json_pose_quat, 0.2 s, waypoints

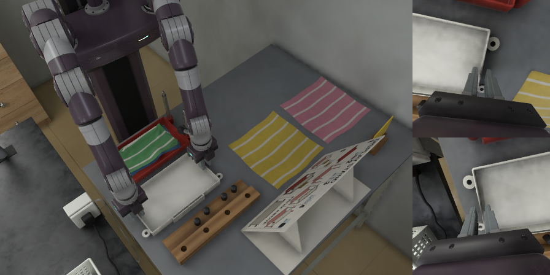R 554 -230 38, 0 0 -100, -13 99 0, 19. L 519 56 36, 0 0 -100, -13 99 0, 19. Base. Camera 1157 -249 1122, -54 27 -80, 54 84 -8
{"right": {"position": [0.554, -0.230, 0.038], "rotation": [0.001, -0.065, 0.998, 0.001], "gripper": 0.019}, "left": {"position": [0.519, 0.056, 0.036], "rotation": [0.002, 0.063, -0.998, -0.001], "gripper": 0.019}, "base": [0.000, 0.000, 0.000]}

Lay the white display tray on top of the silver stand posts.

{"right": {"position": [0.554, -0.230, 0.025], "rotation": [0.002, -0.065, 0.998, 0.001], "gripper": 0.017}, "left": {"position": [0.518, 0.056, 0.023], "rotation": [0.001, 0.063, -0.998, -0.001], "gripper": 0.017}}
